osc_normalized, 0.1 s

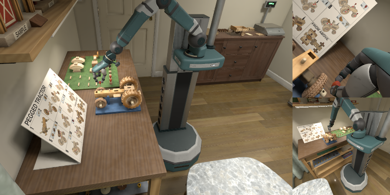R 118 -627 965, -1 -2 -100, 8 -100 2, 2, tips 15 34 124, 17 58 125, 6 45 63. Base. Camera 1112 -549 1560, -78 18 -59, 19 98 4

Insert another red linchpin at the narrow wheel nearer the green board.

[-0.001, -0.001, -0.024, 0.000, 0.000, 0.000, 1.00, 0.000, 0.000, 0.000, 0.000, 0.000, 0.000, 0.000, 0.000, 0.000, 0.000, 0.000, 0.000]
